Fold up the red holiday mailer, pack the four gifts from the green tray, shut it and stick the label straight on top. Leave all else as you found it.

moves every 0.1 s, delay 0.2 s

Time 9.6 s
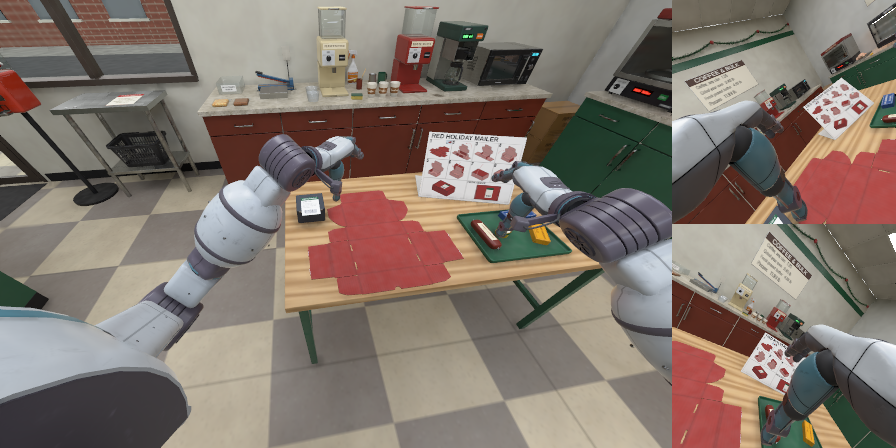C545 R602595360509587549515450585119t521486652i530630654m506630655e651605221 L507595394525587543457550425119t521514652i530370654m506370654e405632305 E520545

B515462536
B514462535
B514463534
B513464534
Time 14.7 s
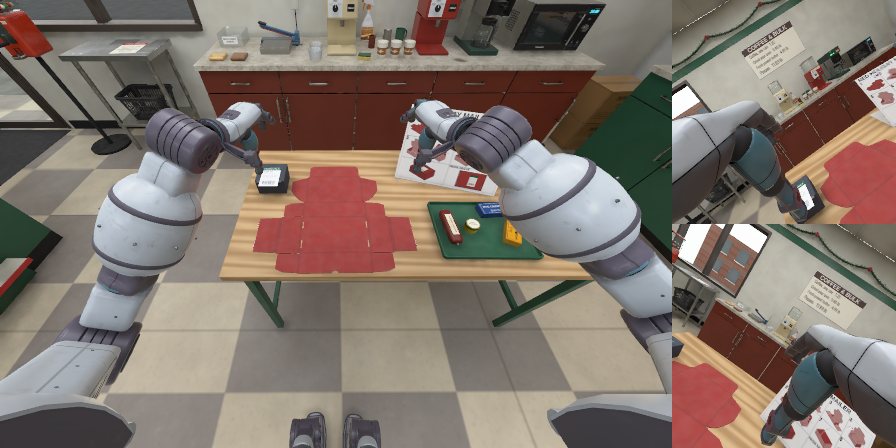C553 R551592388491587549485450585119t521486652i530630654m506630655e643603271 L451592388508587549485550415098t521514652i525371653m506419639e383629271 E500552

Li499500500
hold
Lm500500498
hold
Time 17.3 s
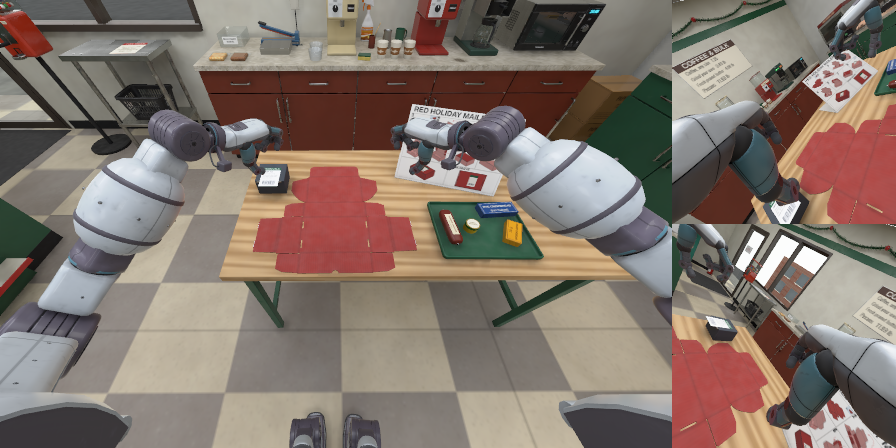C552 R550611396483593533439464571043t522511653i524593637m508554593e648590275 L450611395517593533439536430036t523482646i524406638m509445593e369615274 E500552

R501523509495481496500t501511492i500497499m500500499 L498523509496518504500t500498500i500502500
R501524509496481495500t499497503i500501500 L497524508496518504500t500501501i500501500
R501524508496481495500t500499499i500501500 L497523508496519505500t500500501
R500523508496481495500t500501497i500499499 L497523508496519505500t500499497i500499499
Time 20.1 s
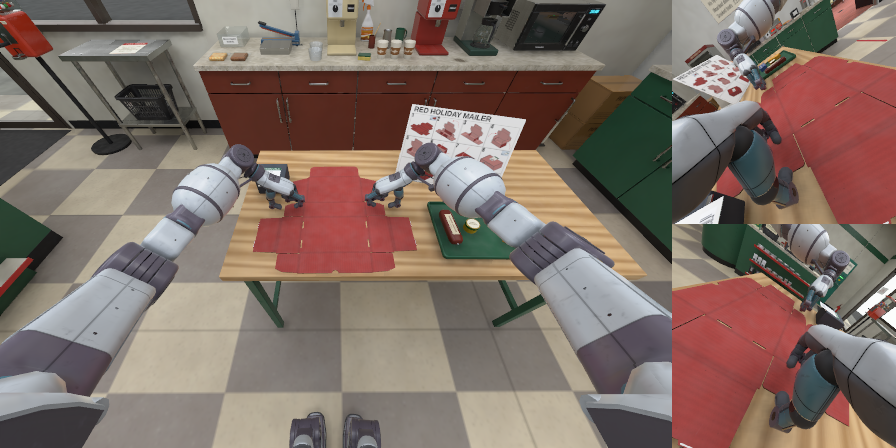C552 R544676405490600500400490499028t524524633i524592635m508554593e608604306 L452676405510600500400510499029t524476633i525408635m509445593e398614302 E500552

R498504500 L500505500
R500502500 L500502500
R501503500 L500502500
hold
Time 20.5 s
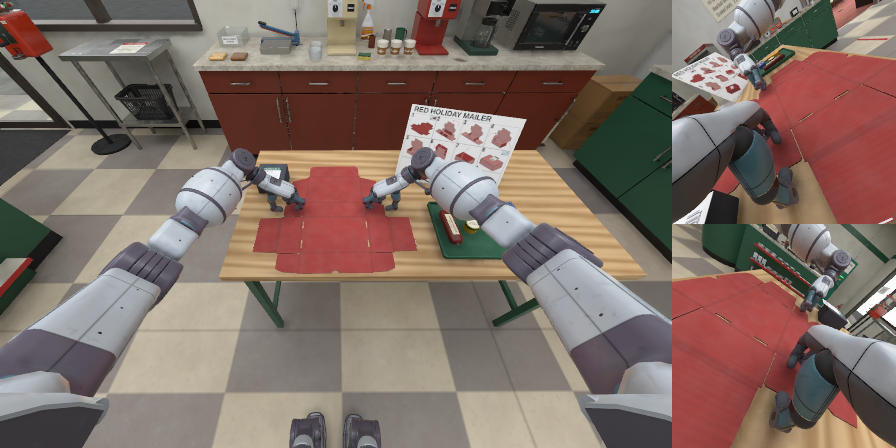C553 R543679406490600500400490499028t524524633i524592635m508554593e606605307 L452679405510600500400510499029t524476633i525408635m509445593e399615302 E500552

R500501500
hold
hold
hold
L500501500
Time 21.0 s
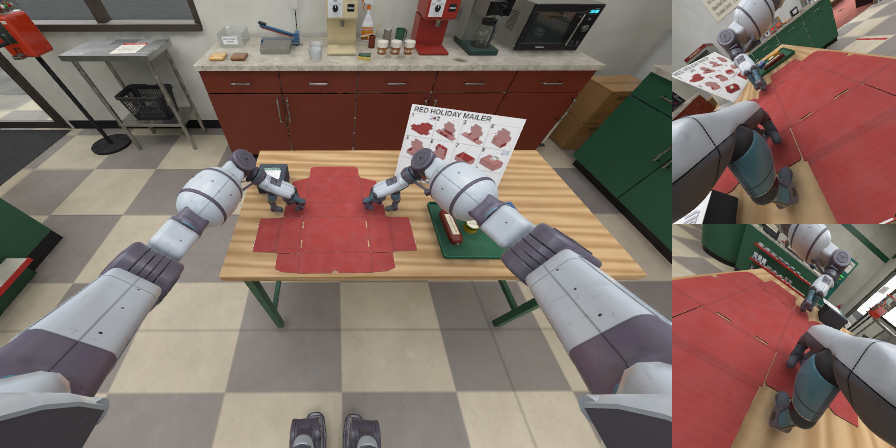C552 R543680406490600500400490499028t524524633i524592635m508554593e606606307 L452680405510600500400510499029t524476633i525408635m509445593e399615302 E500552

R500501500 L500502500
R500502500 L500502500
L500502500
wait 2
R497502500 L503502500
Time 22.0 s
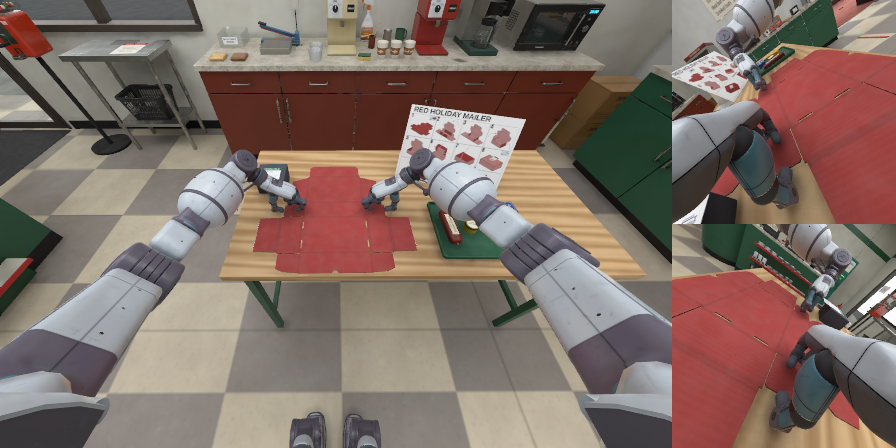C552 R541680406491600500400491499029t524524633i524592635m508554593e605606307 L453680405509600501400509498029t524476633i525408635m509445593e399616302 E500552

R492486500 L508487500
R491479501t500503499 L509480500t500497499
R488476501t500504497 L511475500t499496498
R485477499t500505497 L515477499t499495497
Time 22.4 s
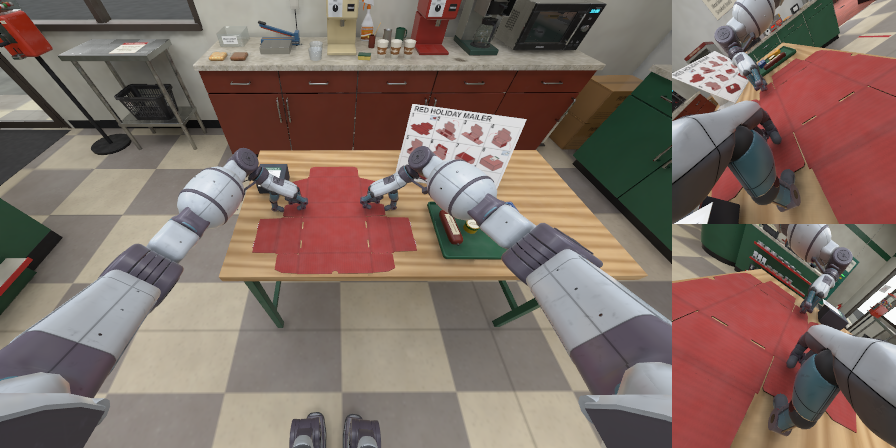C553 R540676405491600500400491499033t525520636i524592635m508554593e607605306 L454676405509600501400509498033t526480635i525408635m509445593e398615301 E500552

R482480499t499506496 L518480499t499494497
R477481500t500506497 L522481500499501498500t499494497
R473482500500499503500t500506497 L527483500499501497500t500494497
R469486500500499506500e494501505 L531486501499500495500
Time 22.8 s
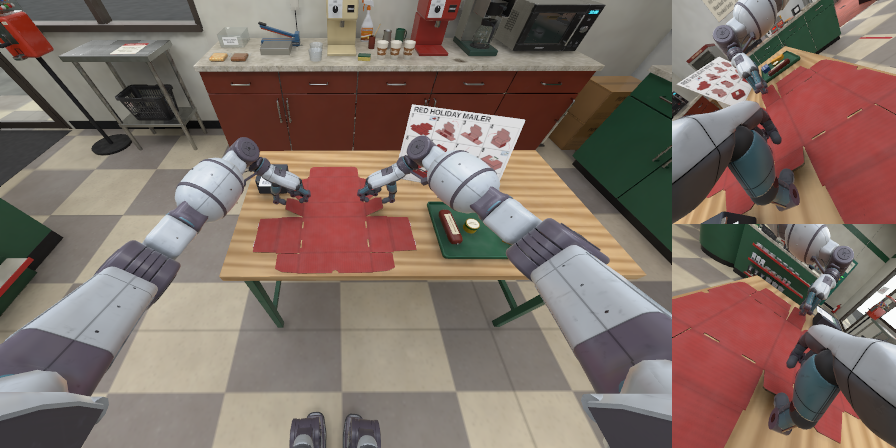C552 R535666406491600500400491499029t524524632i524592635m508554593e608602309 L459666406509600501400509498029t524476633i525408635m509445593e398614303 E500552

R468491500499500508500t500502500 L532491501500500493500
R468498500499500509500t500500502 L532498501500500491500t501500501
R469504500500500510500t500498503 L531504500500500490500t500502502
R475516500500500507500t500497503 L525515500500500492500t500503503
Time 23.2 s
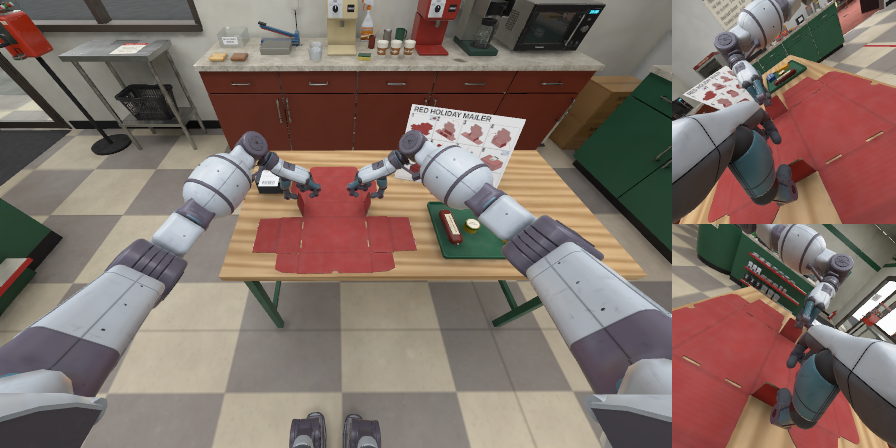C552 R523661405483599500401483499024t524529630i524592635m508554593e604603309 L471661405517599501401517499024t524471630i525408635m509445593e402615304 E500552

R482527500500500504500t500495503 L517526500t500504504
R489531502t500496502 L510532501500500498500t501504503
R495529501t500497501 L505530501e510503500
R499526500 L502525500e507502500
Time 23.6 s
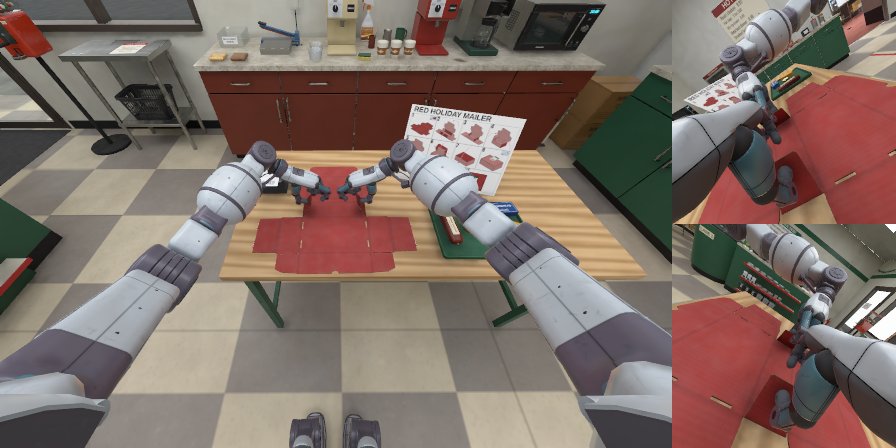C553 R515669405477597500403477499028t524525633i524592635m508554593e598609309 L479669405524597501403524499028t524475634i525408635m509445593e409619303 E500552

R500520499 L501519499t500501500
R500511500 L500511500
L500505500
Lt500501500
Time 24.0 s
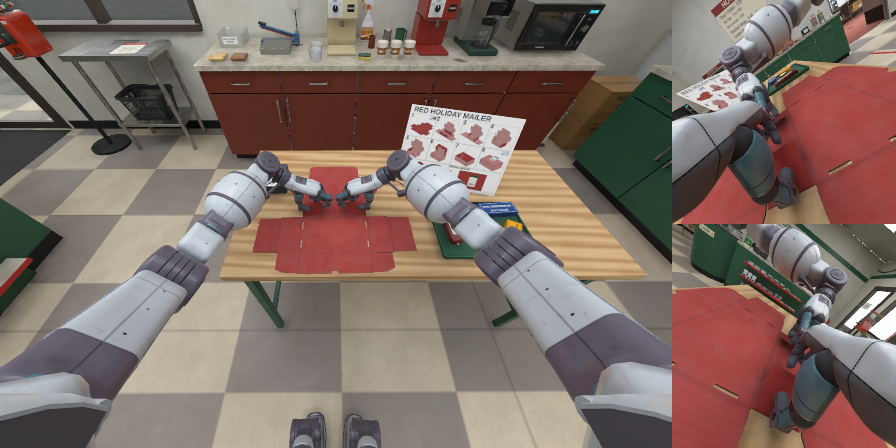C552 R515677405476597500403476499029t524524633i524592635m508554593e594611309 L480677405524597501403524499029t524476634i525408635m509445593e411620303 E500552

R500502499
hold
hold
hold
Rt501500500
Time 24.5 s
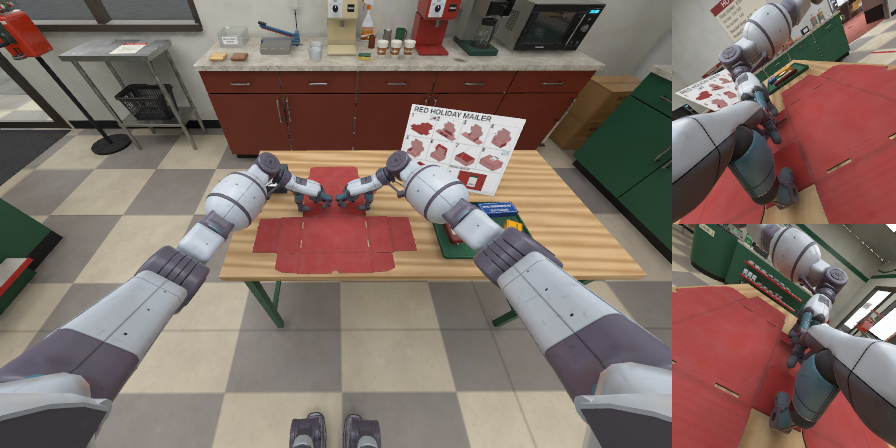C552 R515677405477597500403477499029t524524633i524592635m508554593e594611309 L480677405524597501403524499029t524476633i525408635m509445593e411620303 E500552

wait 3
R500500500 L500500500
R501496498 L499496498t501500500
R503490494 L497490494
R507481486500500500500e524496491 L492481486
R513475477500500499500 L487475477500500501500
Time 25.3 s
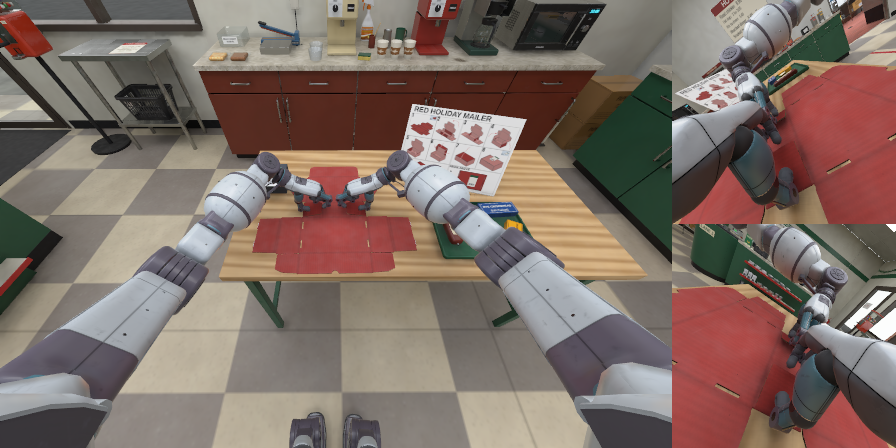C553 R515675404477597500403477499029t524524633i524592635m508554593e596611307 L479675404524597501403524499029t525476633i525408635m509445593e409621302 E500552

R519479466500500497500 L482480465500500503500t499500500
R524489457500500496500 L478489456500500505500
R526497452499500495500 L475499451499500505500
R526500452499500495500e543495467 L475501451499500505500
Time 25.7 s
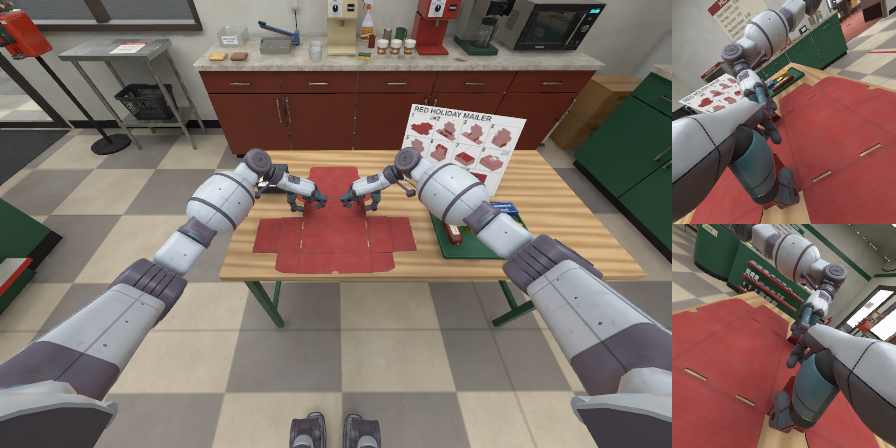C552 R522668392481598501402481499029t525524633i524592635m508554593e612610299 L472668392519598502402519498029t524476633i525408635m509445593e396623292 E500552

R525503453499499496500e540493467 L475505451499501504500
R525508452499499497500e537495465 L476509451499501503500
R524512451499500497500e535496464 L476512450498500502500
R524511452 L477511452499500502500
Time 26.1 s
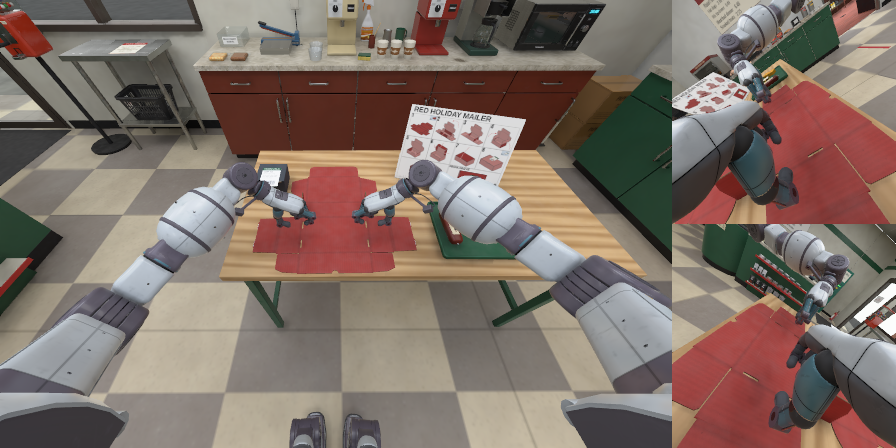C553 R533669373487599500401487499029t525524633i524592635m508554593e629608285 L462669373513599502401513499029t524476633i525408635m509445593e381624276 E500552

R522509457499500498500 L480510457499500502500
R518509464499499498500 L483510463499501502500
R512510476 L488510474
R507512485 L492511485499500501500
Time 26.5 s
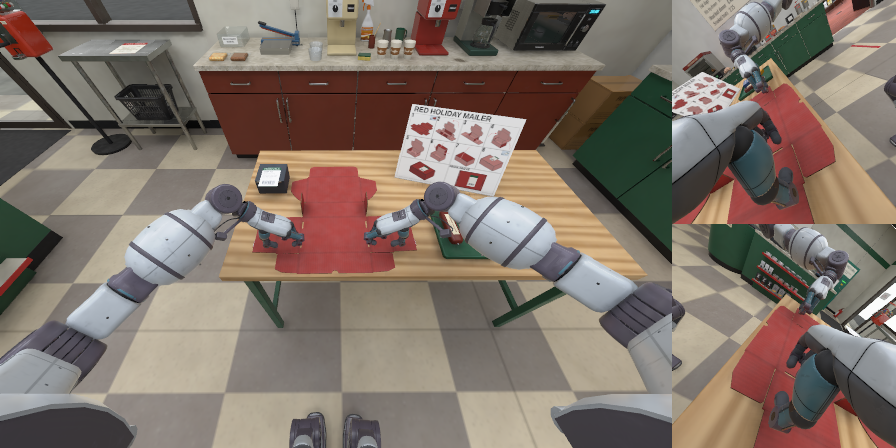C552 R541673356490600501400490499029t525524633i524592635m508554593e640605272 L454673355510599501401510499029t524476633i525408635m509445593e369623261 E500552

R503513494 L497513494
R502514498 L499514498
R501513500 L500513500
R500511500 L500511500
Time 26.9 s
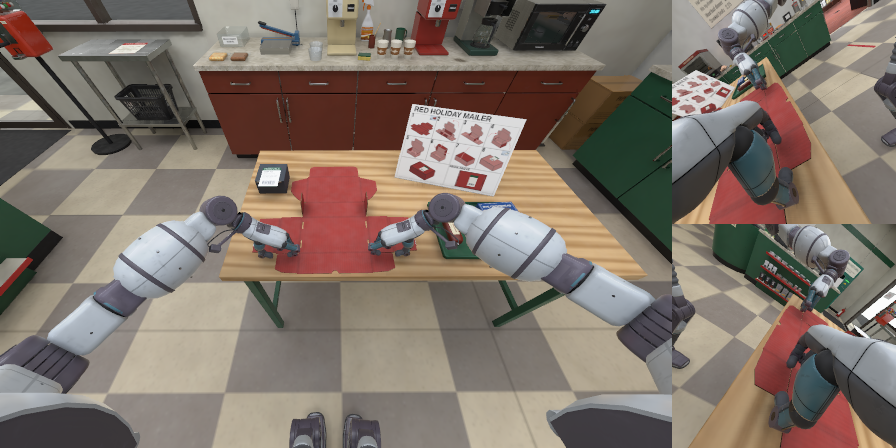C553 R543678351490600500400490499029t525524633i524592635m508554593e642606268 L452677351509600501400509498029t524476633i525408635m509445593e368623257 E500552

R500506500 L500506500
hold
Rt499500500
Lt501500501
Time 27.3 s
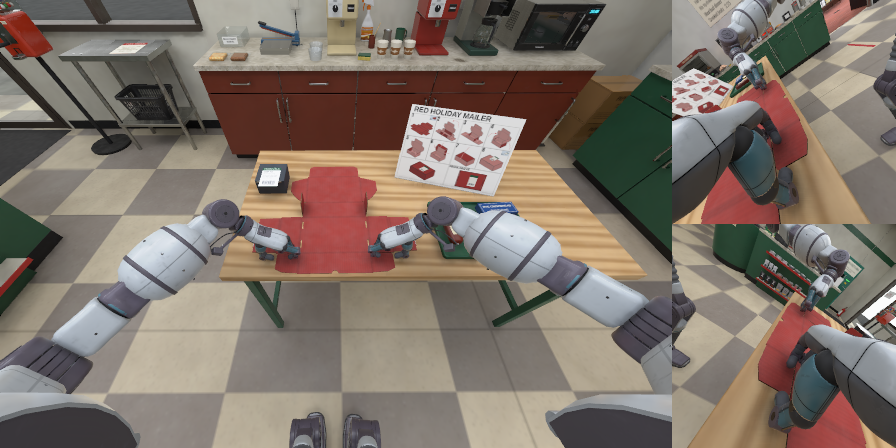C552 R544680351491600500400491499029t524524633i524592635m508554593e641607269 L452680351509600501400509499029t523476633i525408635m509445593e368624257 E500552

hold
R498502500500500500500t500500501 L502502500
R495502500 L504502500
R492502500 L507502500
R491502500 L509502500
R491498500 L509498500e501499502
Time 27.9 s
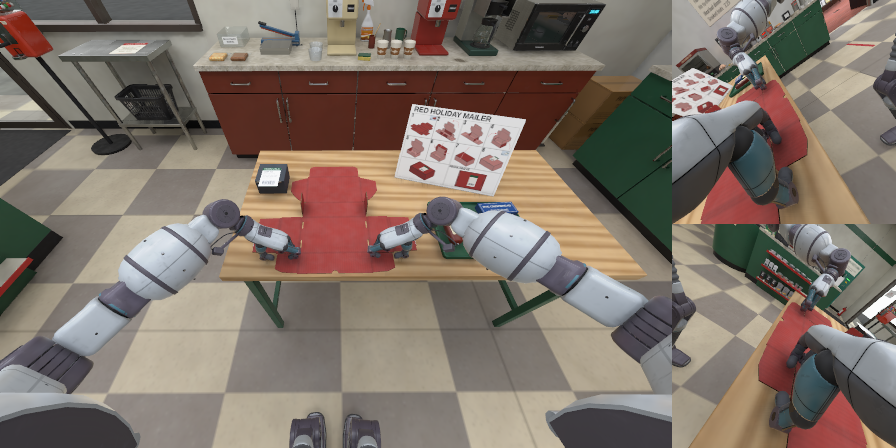C552 R543680351491600500400491499028t524524633i524592635m508554593e641607269 L453680351509600501400509499029t524476633i525408635m509445593e369624257 E500552

R492491500 L508490499
R491484500 L508483500
R490478500t499504498 L509478500
R487477499 L512478499t499496497
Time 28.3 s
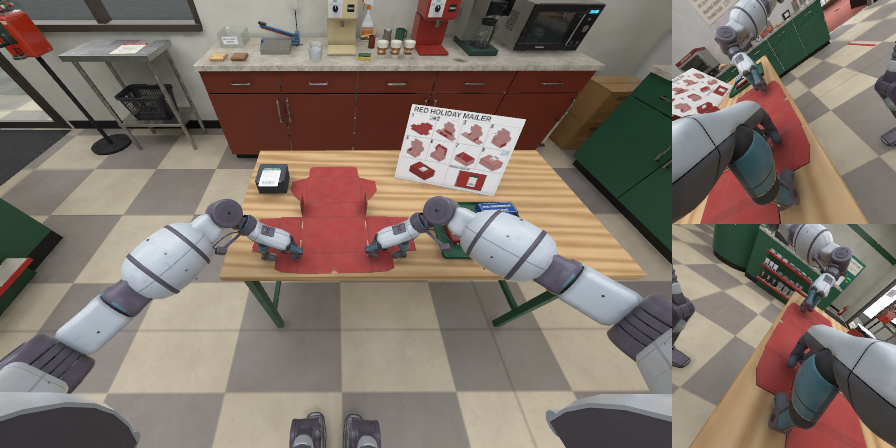C553 R541678351492600500400492499032t525521635i524592635m508554593e641607270 L455678350508600501400508498032t525479635i525408635m509445593e368623258 E500552

R484478499t499506497e500494508 L515480499t499494497
R480480499t499507496 L519481499t499494496
R476480500500500502500t499507496 L524481500499500498500t499494497
R471483499499499504500t499506497 L529483500499500495500t500494497
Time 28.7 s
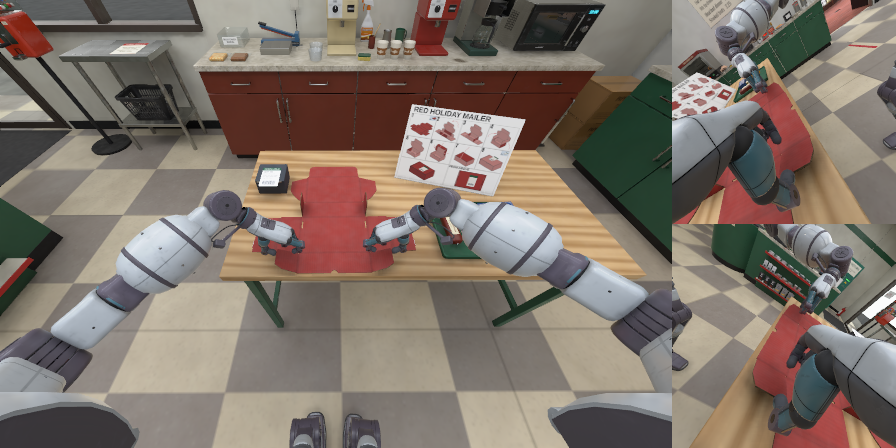C552 R538669352492600500400492499032t524521635i524592635m508554593e641604273 L458669351508600501400508498032t525479634i525408635m509445593e368622262 E500552

R468488500499499507500 L531488500500500493500
R467494500499500509500 L532494500500500491500t500499500
R468500500500500510500 L531500500500500490500t500501502
R472510500500500509500t500498502 L528510500500500491500
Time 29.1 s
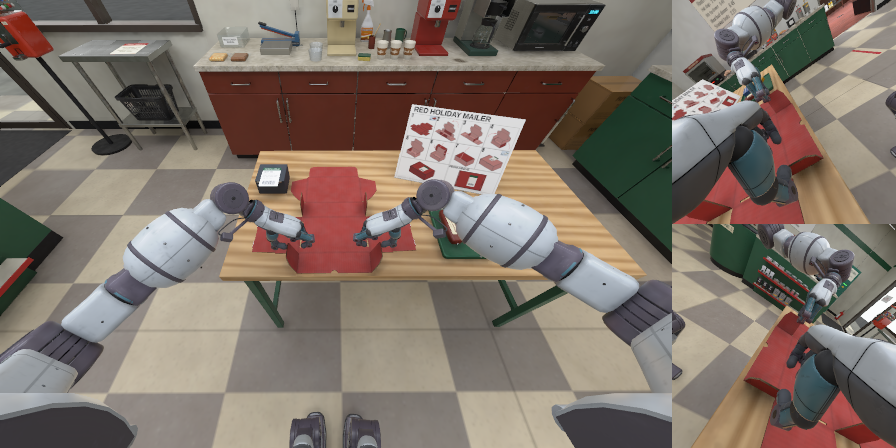C552 R527662351486599500401486498025t524528630i524592635m508554593e638606276 L468662351514599501401514498025t524472630i525408635m509445593e372624264 E500552

R478521501500500506500t500497503 L522521501t500503503
R485530501t500496503 L514530500500500497500t501505503
R492531501t500497502 L507530501
R497529499 L503528500t501503502
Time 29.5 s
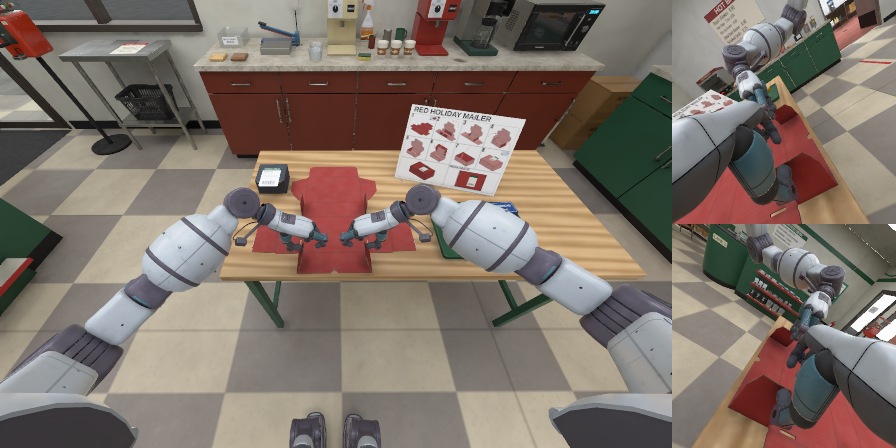C552 R516666351477597499403477499026t524527632i524592635m508554593e632613276 L479667351523597500403523498026t524473632i525408635m509445593e378630263 E500552

R500524499t500498501 L501523499t500502501
R500514500e498503499 L500515499
L500507500
Rt501499501
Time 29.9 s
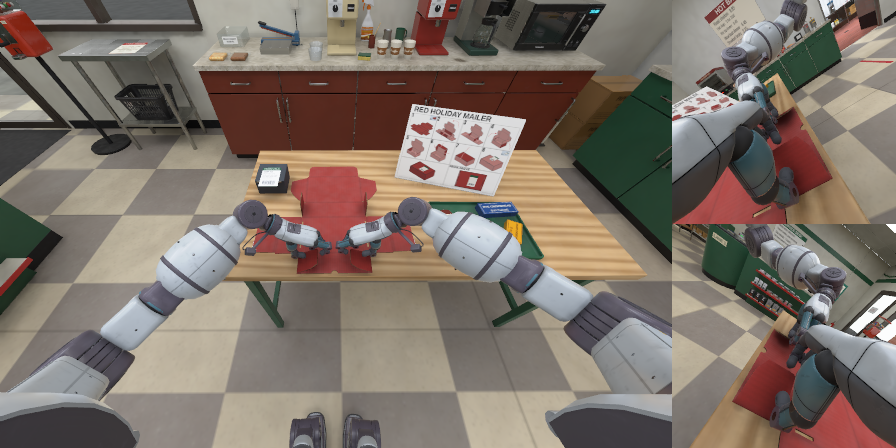C552 R515676351476597500403476499028t523524633i524592635m508554593e629617274 L480676351524597501403524498029t524476634i525408635m509445593e381633261 E500552

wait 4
Rt501498500 Lt499500500
Lt499500500
Lt500500499
hold
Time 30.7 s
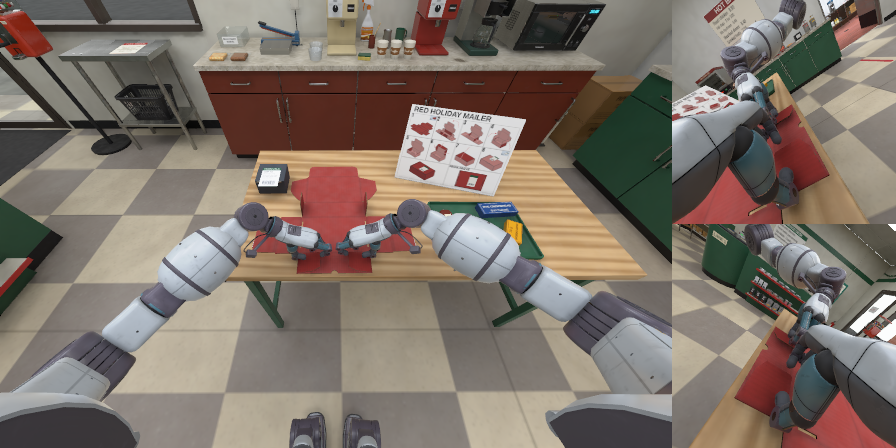C552 R515677351477597500403477499029t524524633i524592635m508554593e629616275 L480677351524597501403524498029t524476634i525408635m509445593e381633261 E500552

Rt501499501
R501498501 L500498502t500500501
R502493503 L498493504t500500501
R507485510t501499500 L493485510
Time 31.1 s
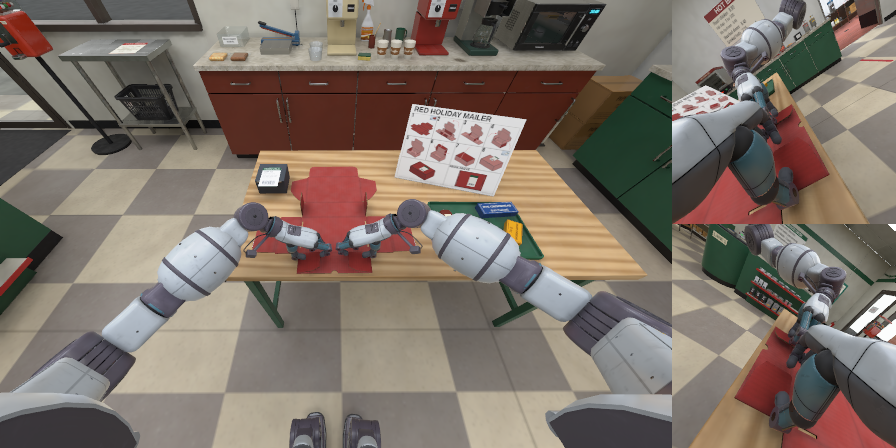C552 R515677351477597500403477499029t524524633i524592635m508554593e630616275 L480677351524597501403524498029t524476633i525408635m509445593e381633261 E500552

R514477518500500500500 L485477517500500501500
R524477527500500498500 L476478526500500503500
R533485534500500496500t499501500 L466486533500500505500
R540494537500500494500 L459496536499500505500
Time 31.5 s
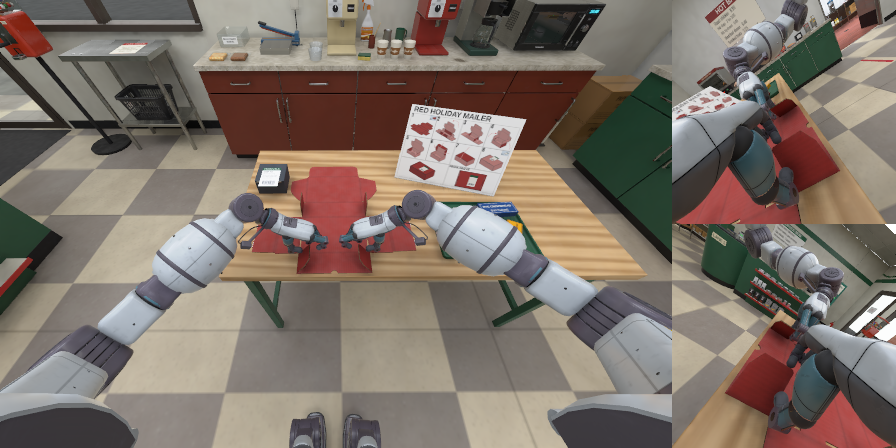C552 R520669358477597500403477498030t525523633i524592635m508554593e631613277 L474669357522597502403522498029t524476634i525408635m509445593e379629266 E500552

R544498536500500494500e503484514 L455498535499500505500
R547500531500500495500 L453501530500500505500
R551504523500500495500 L449504522500500505500
R553507516500500496500 L447507515500500504500
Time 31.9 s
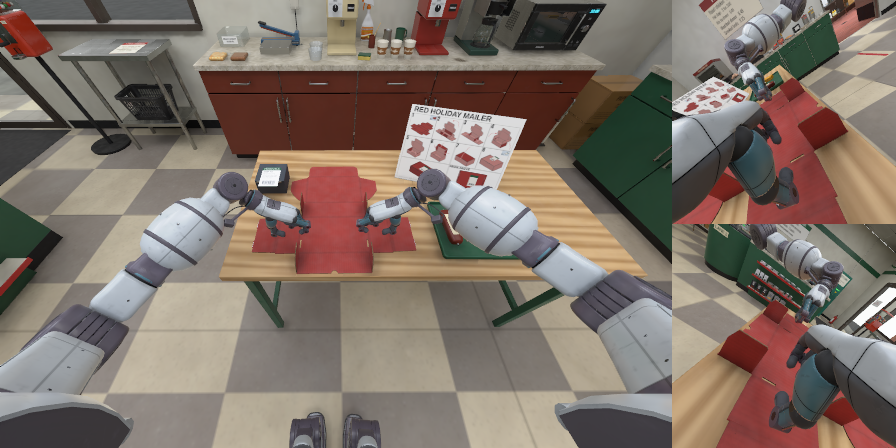C553 R538668371484599500401484498029t524524634i524592635m508554593e632607282 L457668371516599501401516498029t524476634i525408635m509445593e377623273 E500552

R552507514500500496500 L448507513500500504500
R544507512500500497500 L456509511500500504500
R533509509500500497500 L467510508
R520511505e502496501 L480511505
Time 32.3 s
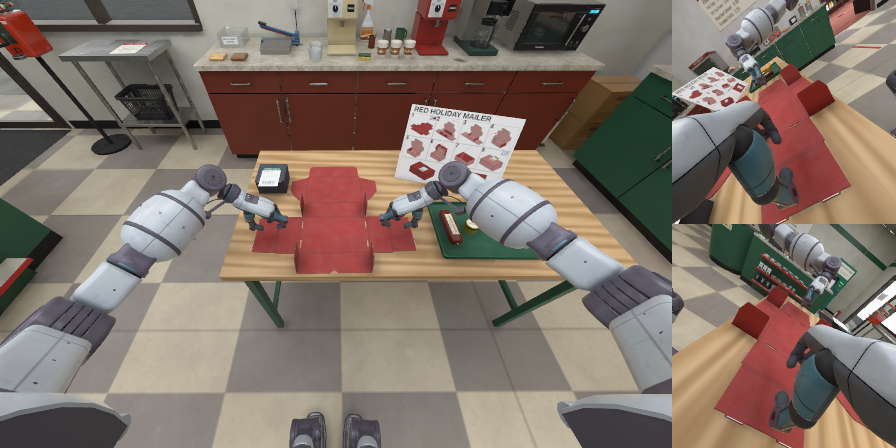C552 R558671378489599500401489498029t524524634i524592635m508554593e635604282 L436671376511599500401511498029t524476634i525408635m509445593e373618274 E500552

R511513502 L490512502
R505513501 L496513501501500501500
R501515500 L498515500
R500514500 L500514500
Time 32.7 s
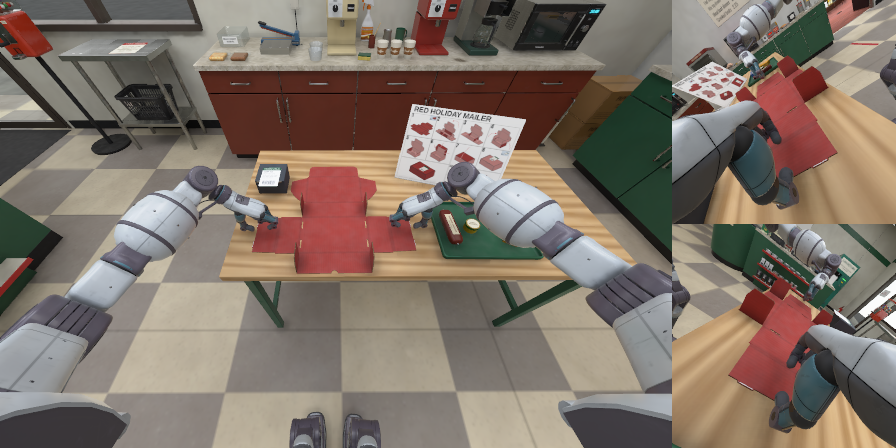C553 R564675379490600500401490498029t524524634i524592635m508554593e635604282 L430676378510599501401510498029t524476634i525408635m509445593e372618274 E500552

R500513500 L500512500
R500509500 L500509500
L500505500
hold
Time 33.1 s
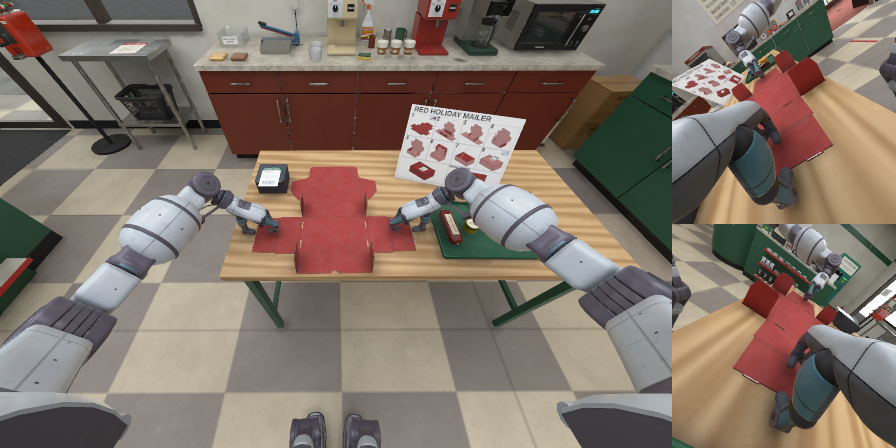C553 R564680379490600500400490498029t524524633i524592635m508554593e633606282 L430680378509600501400510498029t524476633i525408635m509445593e374619274 E500552

hold
hold
R497502500 L503503500
R494502500 L505502501
R492501500500501500500 L507498501
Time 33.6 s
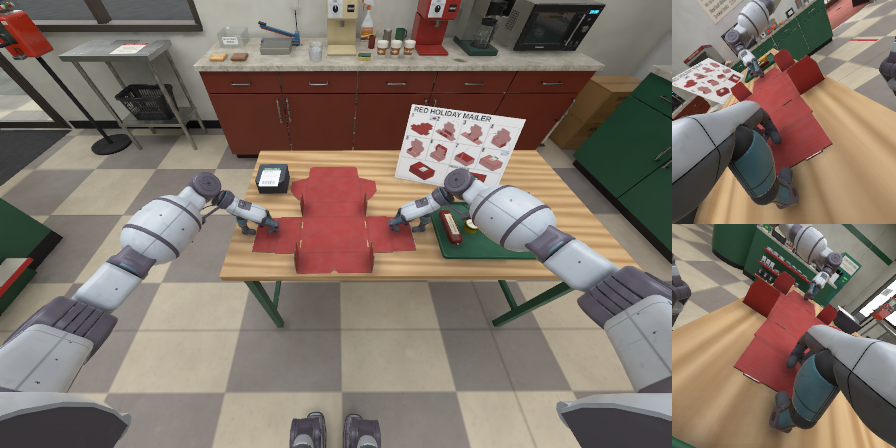C552 R564680379491600500400491498028t524524633i524592635m508554593e633606282 L430680378509600501400509498029t524476633i525408635m509445593e374619275 E500552

R491498500 L506492501
R491491500 L507486501
R491484500 L508480501t499497499
R490478500t500504497 L511478500t499496498
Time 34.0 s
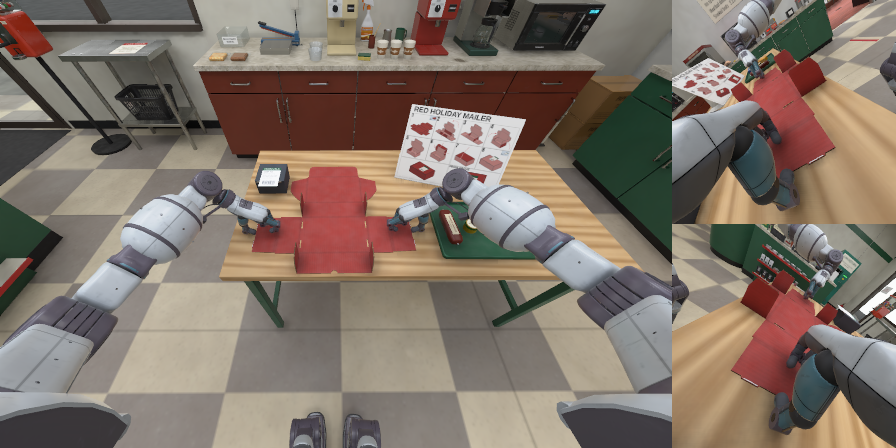C553 R562679379492600500400492499032t524521635i524592635m508554593e633605282 L431678378509600501400509498032t525479635i525408635m509445593e373619274 E500552

R488477499 L513479499t499495497
R484479499t499506496 L517481499499501499500t499494496
R481481499t499506496 L520483499t499493496
R476482499499499502500t500507496e498497507 L526484500499501498500e503499507
